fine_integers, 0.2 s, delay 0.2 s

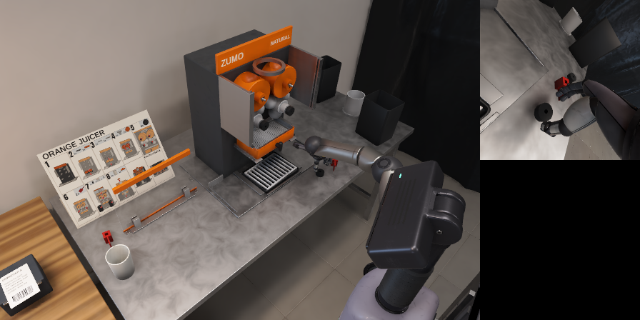R 483 -556 772, 0 0 -100, -17 -99 0, 53, tips 12 7 104, 20 72 105, 5 73 105, -9 34 55. Base. Camera 80 476 1775, 47 -57 -68, -78 -63 0
48291,-55619,77166,31269,-2644,-40,5333,1238,652,10400,1999,7222,10523,527,7267,10532,-877,3408,5535,0,0,0

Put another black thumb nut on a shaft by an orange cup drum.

48267,-55587,73818,31328,-2646,52,5329,1242,639,10399,1995,7223,10518,522,7238,10535,-879,3408,5544,17,8,-2
